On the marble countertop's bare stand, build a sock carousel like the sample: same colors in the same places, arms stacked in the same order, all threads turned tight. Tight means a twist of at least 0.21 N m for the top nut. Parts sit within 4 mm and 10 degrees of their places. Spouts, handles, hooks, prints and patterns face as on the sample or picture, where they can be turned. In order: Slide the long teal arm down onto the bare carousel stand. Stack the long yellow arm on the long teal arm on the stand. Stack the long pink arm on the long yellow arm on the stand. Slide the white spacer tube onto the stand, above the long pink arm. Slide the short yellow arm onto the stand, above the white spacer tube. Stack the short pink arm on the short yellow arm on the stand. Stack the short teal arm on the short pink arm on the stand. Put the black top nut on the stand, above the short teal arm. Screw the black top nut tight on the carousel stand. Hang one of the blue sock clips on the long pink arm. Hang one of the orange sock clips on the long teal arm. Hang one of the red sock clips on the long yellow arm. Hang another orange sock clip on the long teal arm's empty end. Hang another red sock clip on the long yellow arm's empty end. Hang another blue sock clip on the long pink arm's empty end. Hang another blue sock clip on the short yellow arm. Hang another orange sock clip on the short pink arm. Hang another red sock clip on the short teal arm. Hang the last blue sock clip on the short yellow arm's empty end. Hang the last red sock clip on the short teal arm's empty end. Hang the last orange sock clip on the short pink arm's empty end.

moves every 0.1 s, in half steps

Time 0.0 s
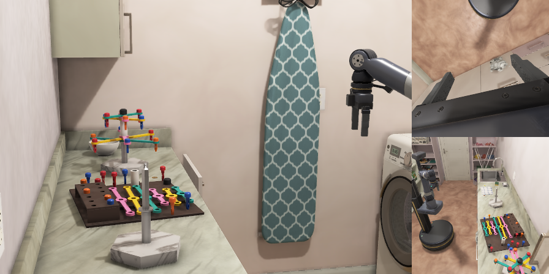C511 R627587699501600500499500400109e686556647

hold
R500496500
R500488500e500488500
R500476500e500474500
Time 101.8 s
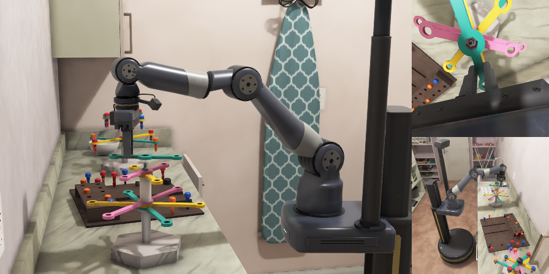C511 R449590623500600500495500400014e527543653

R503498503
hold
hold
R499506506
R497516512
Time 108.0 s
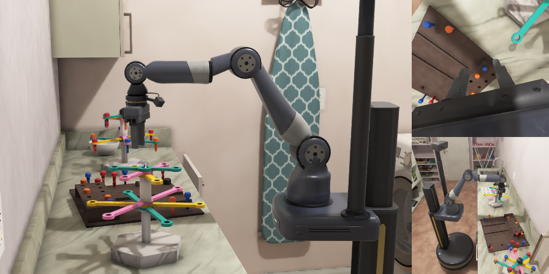C511 R448596685501600500479500402047e531531695

R506506522500502500500
R509514548500506500500
R512522573500508500500
R512528586500510500500
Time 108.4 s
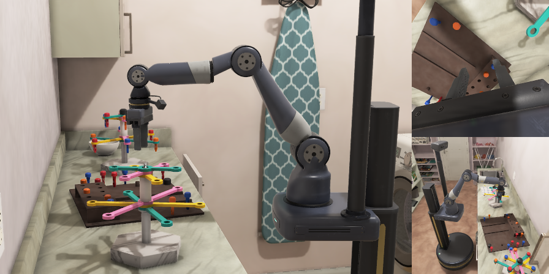C511 R450600696501600500474500403047e532530699

R515530594500512500500
R516532597499512502500
R515534599501512503500
R514534598502512501500
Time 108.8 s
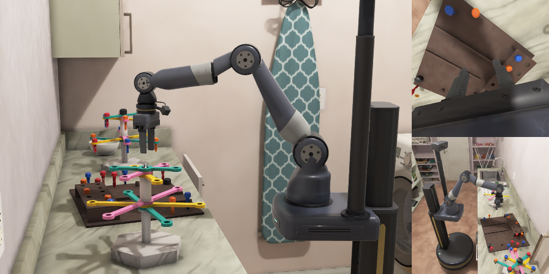C511 R452608718500600499465500406047e533529707

R515536599500512500500
R515536599500512500500
R514534598502512501500
R514536596502512501500
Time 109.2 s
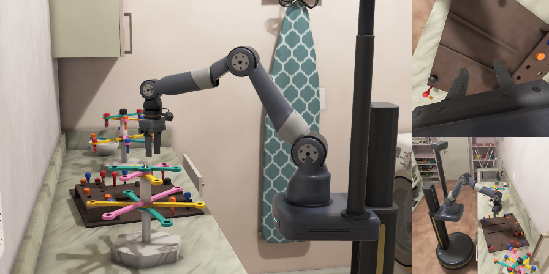C511 R455616739500600499457500410047e532531716

R514538596500510500500
R514538596500510500500
R514540598502512501500
R515538594502512501500
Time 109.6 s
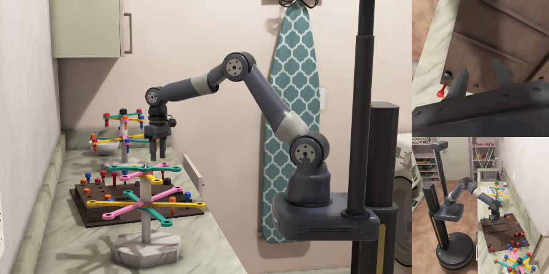C511 R458625760500600499449500414047e530536727

R515540594502512501500
R514542596502512501500
R513544593500512500500
R513546589500512500500
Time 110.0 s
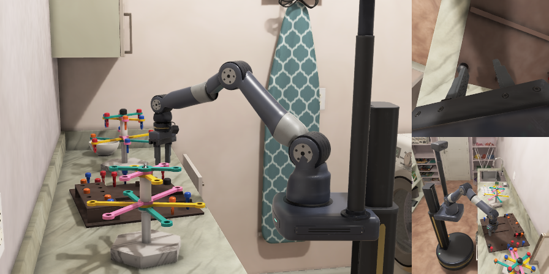C511 R460635781500600499442499419047e527545738

R513548584502512501500
R513548576502510501500
R510542552502508501500
R507534529500506500500
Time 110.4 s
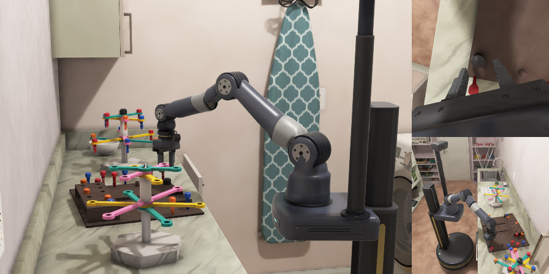C511 R462645796500600500436500423047e525555748

R503518512
hold
R501498498502500501500
hold
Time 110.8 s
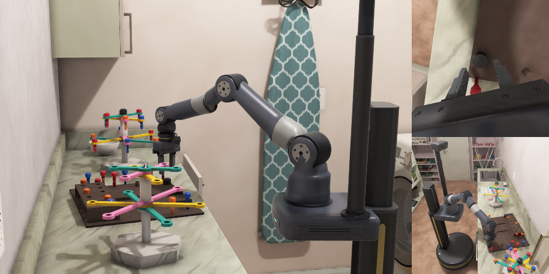C511 R462647797500600500435500424047e524557750

hold
hold
hold
R502498496
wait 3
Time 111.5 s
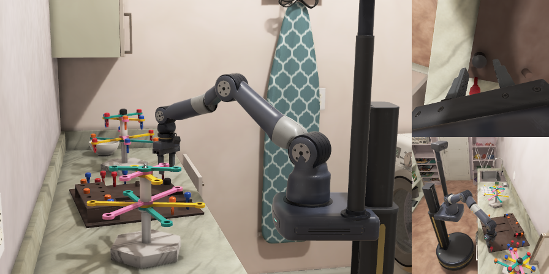C511 R462647796500600500435500424047e524556749

R503512499
R505526498
R505532498
R503530499
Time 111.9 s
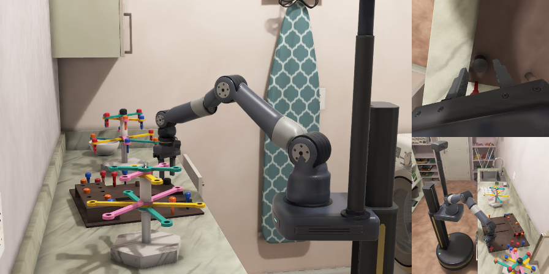C511 R462651796500600500435500424047e524558750

R502528501
R503522499
R503510499
hold
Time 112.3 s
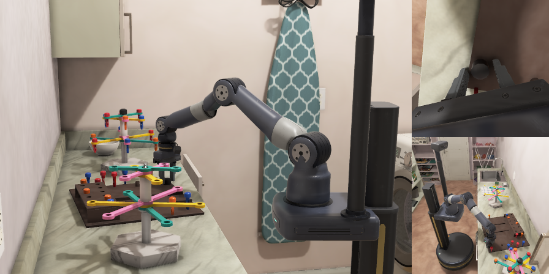C511 R462656796500600500435500424047e523560751

hold
R501498498500500500460
R501498498500500500460
R503498499500500500460
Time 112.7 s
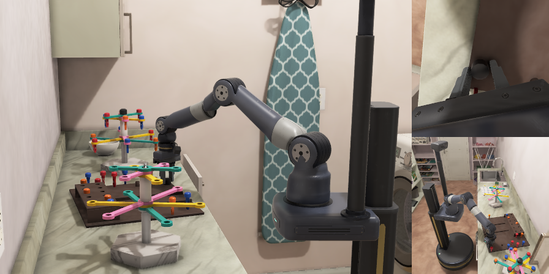C511 R462656796500600500435500424032e523560751

R503498499500500500463
hold
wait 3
R501482492500498500500
R500466480500494500500
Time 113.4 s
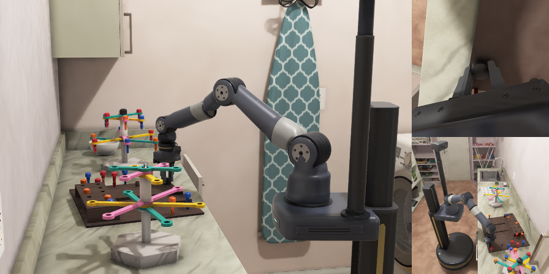C511 R462655796500600500436500423030e523560750

R499454454500490500500
R499452428500484500500
R498450410500480500500
R500450402500480500500
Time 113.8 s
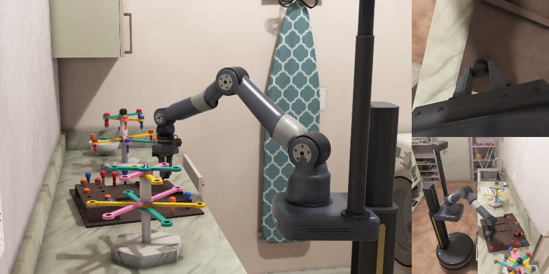C511 R462645782500600500445500416030e525548741

R499450399500480500500
R498450396500478500500
R497452398498478499500
R499454399498478499500
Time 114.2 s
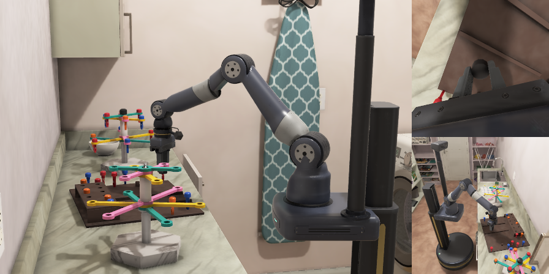C511 R461635759500600500459500409030e529537728

R499456399498480499500
R497456398499480502500
R499456399499480502500
R499456399498478499500
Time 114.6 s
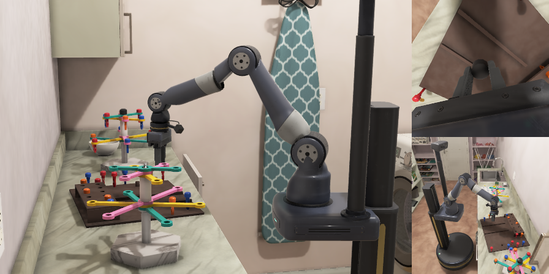C511 R461625737499600500474500403030e534530716

R498456396498478499500
R497458398500480500500
R498458396500480500500
R497458398498478499500
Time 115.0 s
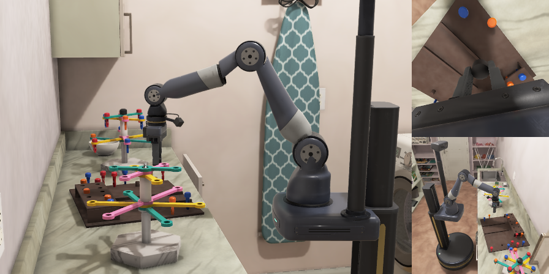C511 R460616714500600501490501400030e538526706

R497458398498478499500
R498460396500478500500
R498460396500480500500
R497460398497480501500
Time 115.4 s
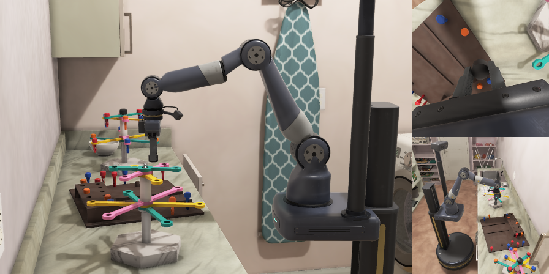C511 R459607691500600501507501400030e540525697

R497462398497480501500
R498462396500478500500
R498462396500478500500
R498464396498478499500
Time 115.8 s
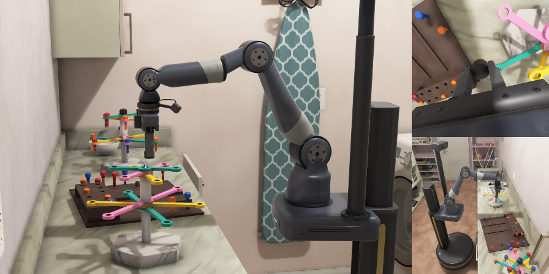C511 R458599668500600501523501403030e539526689

R500464397498480499500
R499466399500480500500
R497468398499478502500
R497470398497478501500
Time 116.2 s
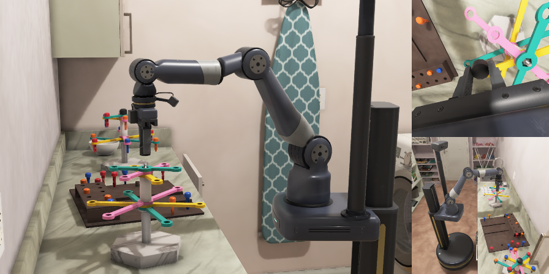C511 R458591644500600500538500408030e535531678

R498474401498480499500
R498480405500482500500
R498494429500486500500
R500506454498490499500
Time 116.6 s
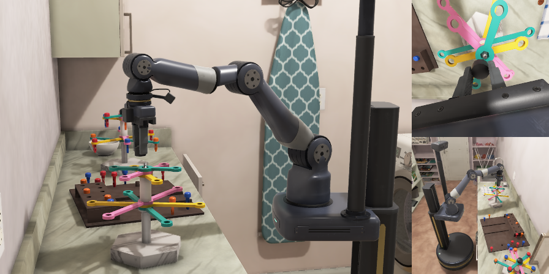C511 R457588624500600501550500414030e529541667

R501506478497494501500
hold
hold
hold
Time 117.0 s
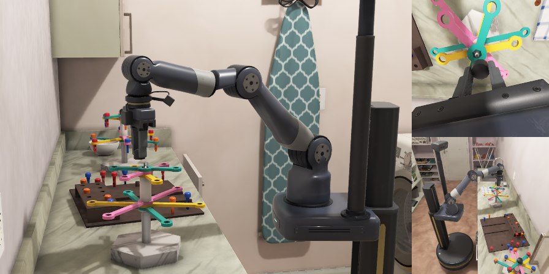C511 R457589621500600500553500415030e528543665

hold
hold
R503498503
R502498505
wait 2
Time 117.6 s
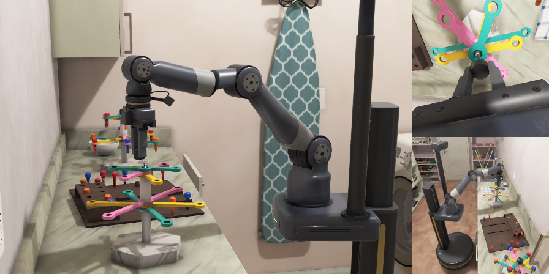C511 R457589622500600500553500415030e528543666

hold
R511500509
R520502515
R520508515
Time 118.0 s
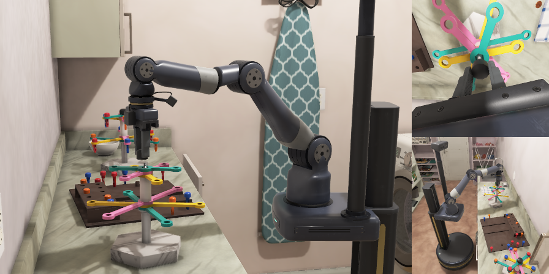C511 R459589623500600499553500415030e530540667

R515512511501500498500
R510508507
R505502504
hold
hold
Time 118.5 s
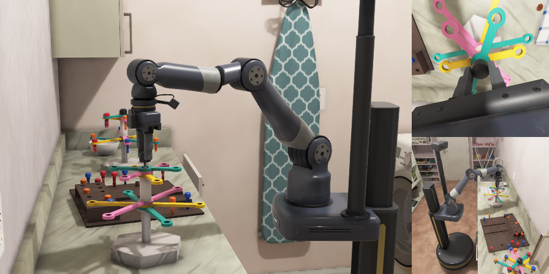C511 R460591624501600500553500415030e532538668

R504504502
R504510502
R502512501
R501512503
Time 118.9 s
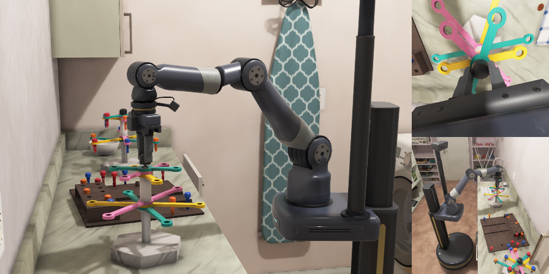C511 R460593624501600500553500415030e532538668

R503508503
R503500503
hold
hold
R503500503500540500500
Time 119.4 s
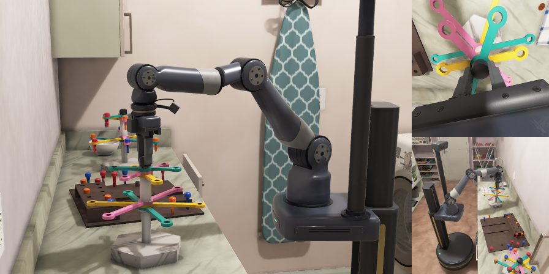C511 R460594624501600500553500415030e532538668

R503500503500582500500
R503500503500596500500
R503500503500598500500
R503500503501598498500
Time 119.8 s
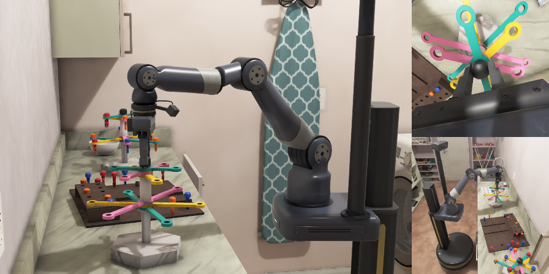C511 R460594624500600500489500401030e532538668

R503500503501596498500
R503500503501596498500
R503500503501598498500
R503500503501598498500
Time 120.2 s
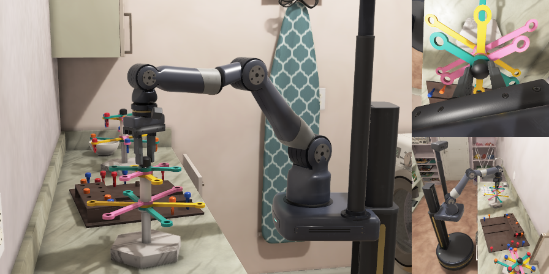C511 R460594624500600499425500434030e532538668

R503500503501598498500
R503500503501596498500
R503500503501596498500
R503500503502596496500
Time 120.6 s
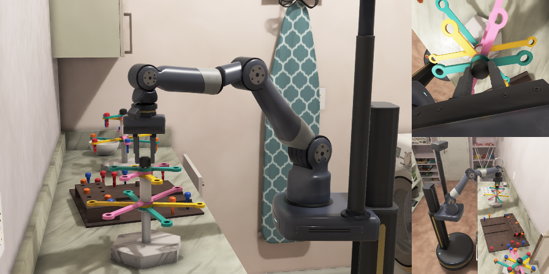C511 R460594624499600500400499501030e532537668

R503500503500598496500
R503500503499596497500
R503500503499590497500
R505500504499556497500
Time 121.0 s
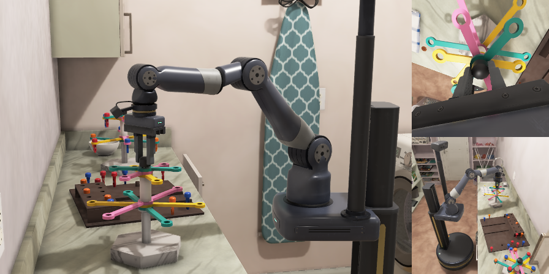C511 R460594624499600500425500567030e532538668

R505500504499520497500
hold
R505500504499500497500
R505500504499500497510
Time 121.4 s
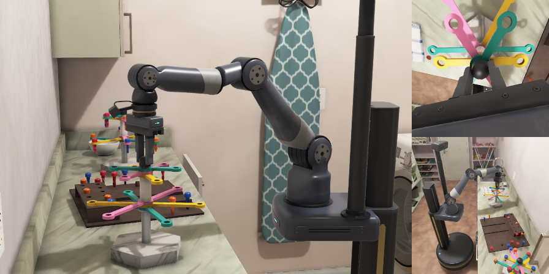C511 R460594624499600500432500573030e532537668

R503500503499500497508
hold
hold
R504498502500492500500
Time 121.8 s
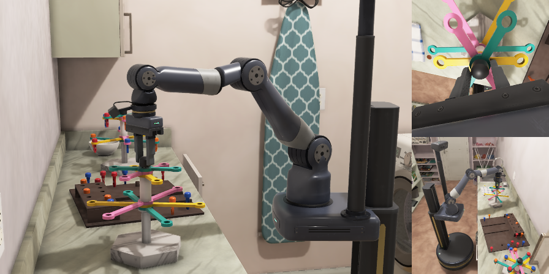C511 R460595624501600500432501573038e532538668

R504498502500452500500
R503496503499412502500
R501498503499394502500
R501498503499392502500
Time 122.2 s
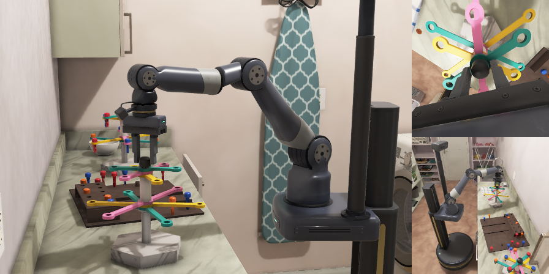C511 R460594624500600500404500527038e532538668

R502498501500388500500
R504498502500388500500
R503498503497390501500
R503498503497390501500
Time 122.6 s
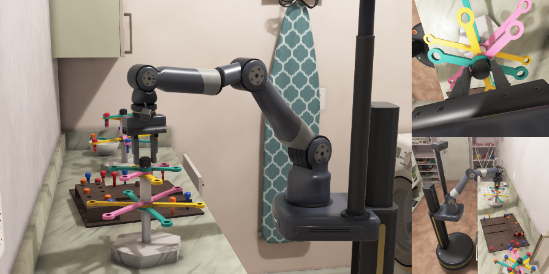C511 R460595624500600500416500446038e532538668

R501498503500392500500
R502498501500390500500
R501498503499390502500
R503498503499388502500
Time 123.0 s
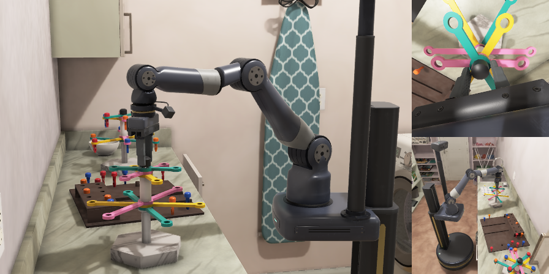C511 R460595624500600500483500401038e532538668

R503498503499390502500
R503498503500390500500
R501498503500390500500
R501498503499390502500
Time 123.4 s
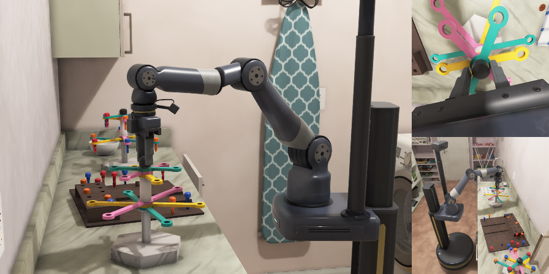C511 R460595624501600500562500422038e532538668

R503498503497392501500
R503498503500390500500
R502498501500392500500
R502498501499390502500
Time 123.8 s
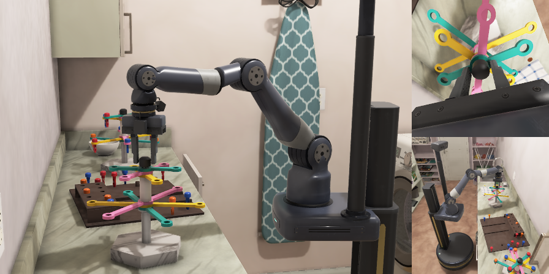C511 R460595624501600500600499493038e532538668

R503498503499390502500
R503498503499390502500
R502498501499388502500
R501498503500390500500
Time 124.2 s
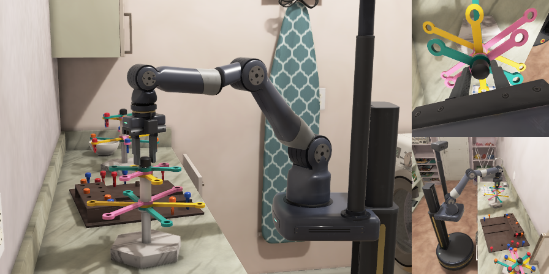C511 R460595624500600500572500570038e532538668

R503498503500390500500
R503498503497390501500
R503496503497392501500
R501498503499398502500
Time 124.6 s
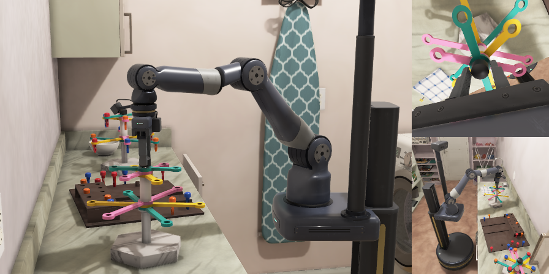C511 R460594624501600500497500600038e532538668

R502500501500434500500
hold
hold
R501496503499500502500
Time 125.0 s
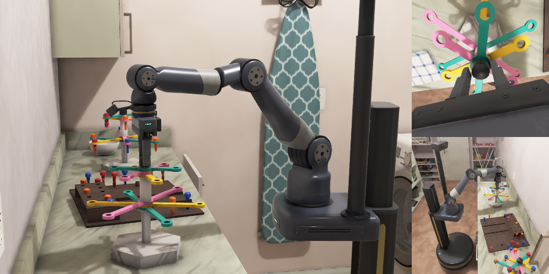C511 R460595624501600500469500595038e532538668

hold
R503498503
hold
hold
R501498503500500500461
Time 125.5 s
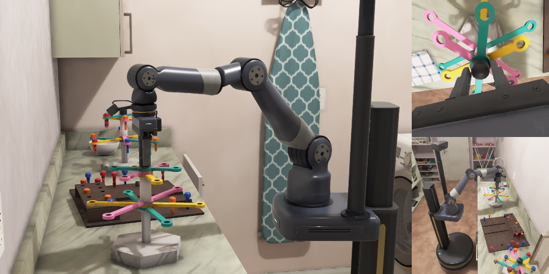C511 R460595624500600500469500595038e532538668

hold
hold
R503498503
R503498503500508500500
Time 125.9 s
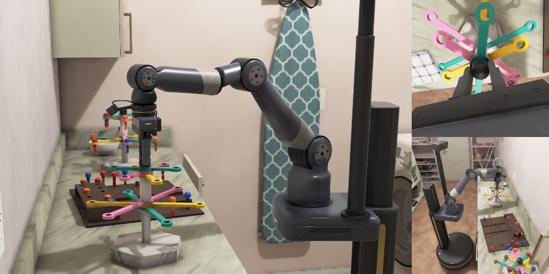C511 R460595624500600500469500595031e532538668

R503498503500546500500
R503498503500588500500
R503498503501606498500
R503498503501608498500
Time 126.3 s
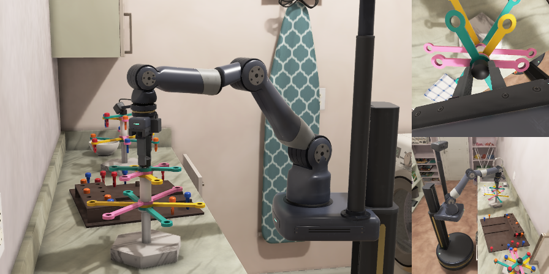C511 R460595624500600500533500594031e532538668

R503498503501610498500
R503498503501610498500
R504498502501610498500
R502498501501612498500
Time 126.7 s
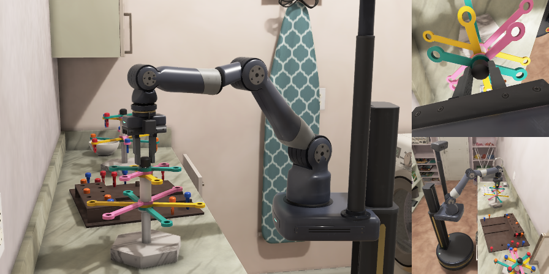C511 R460595624500600499592500539030e532538668

R502498501501612498500
R501498503501610498500
R501498503501610498500
R501498503499608497500
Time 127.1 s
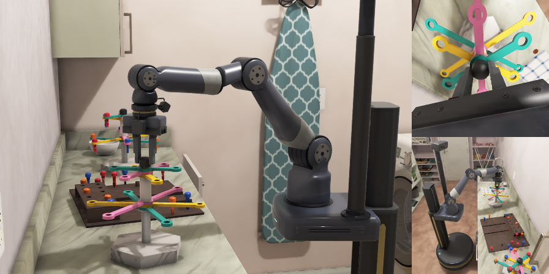C511 R460595624500600500590501457031e532538668

R501498503499610497500
R501498503499610497500
R501498503499610497500
R501498503499610497500
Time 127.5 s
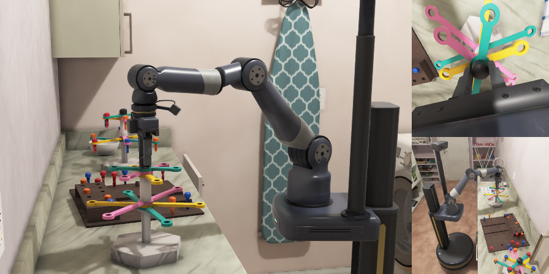C511 R460595624500600500530500404031e532538668

R501498503498612499500
R501498503500612500500
R501498503500610500500
R501498503500608500500
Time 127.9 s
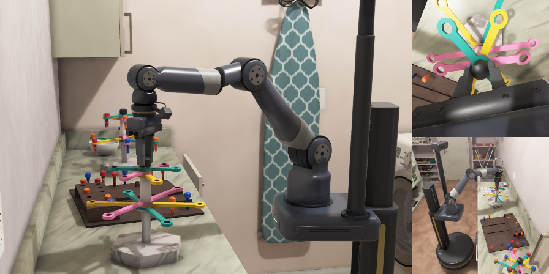C511 R460595624500600500449500414030e532538668

R501498503501612498500
R500498504500612500500
R500498504500608500500
R500498504501608498500
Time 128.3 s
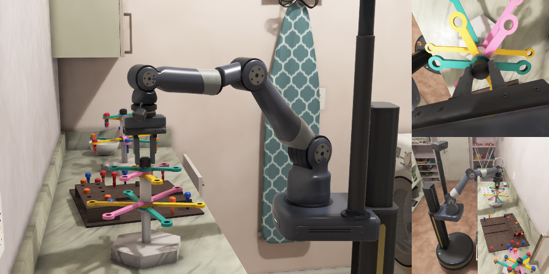C511 R460595624500600500402500481030e532538668

R500498504501610498500
R500498504501610498500
R502498505501610498500
R503498503501602498500
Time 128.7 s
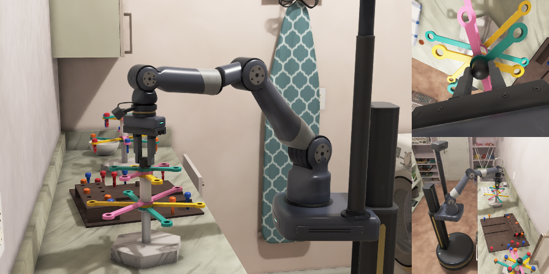C511 R460595624500600500419500559030e532538668

R503498503501564498500
hold
hold
hold
R503498503499500497510
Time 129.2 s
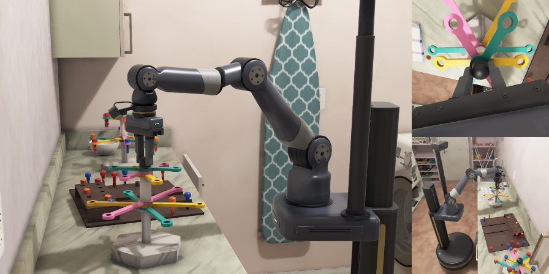C511 R460595624500600500432500573030e532538668

R503498503499500497508
R503498503500500500500
hold
R502498501500476500500
